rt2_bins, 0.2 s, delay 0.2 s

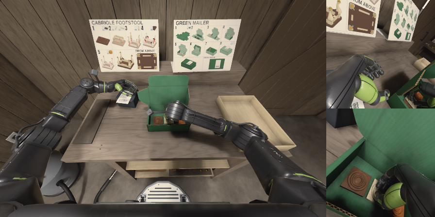R 480 -24 887, 1 1 -100, 100 3 2, 6, tips 15 38 121, 21 58 123, 4 62 123, -12 66 121, -28 68 109. L 587 174 999, -29 -85 -45, -95 33 -1, 37, tips 15 -21 124, 21 -73 125, 4 -73 125, -12 -74 121, -28 -75 109. Base. Head 0 49. Camera 100 1 1410, 66 0 -75, 0 -100 0

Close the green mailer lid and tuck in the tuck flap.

0 128 128 128 128 128 128 204 128 127 129 128 129 128 128 128 128 128 128 128 128 128 128 125 108 127 128 128 128 156 128 128 128 128 128 128 128 128 128 128 128 128 128 128 128 128 128 128 128 128
